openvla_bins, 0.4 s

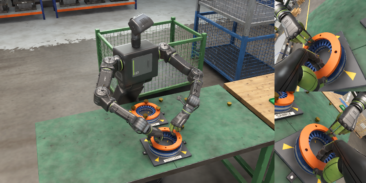R 100 300 1644, 3 85 52, 82 -32 47, 22, tips 16 27 123, 24 64 125, 6 66 125, -10 42 56, -22 42 51. L 238 248 1725, 0 86 51, 83 -29 48, 22, tips 15 -27 123, 23 -66 126, 6 -64 125, -10 -42 56, -22 -41 51. Base. Camera 1217, -1 -85 -53

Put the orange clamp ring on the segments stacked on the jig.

128 134 131 128 128 128 21 128 128 128 128 128 128 128 128 128 128 128 128 128 128 128 128 133 131 128 128 128 20 127 128 128 128 128 128 128 129 127 128 127 127 128 128 128 128 128 128
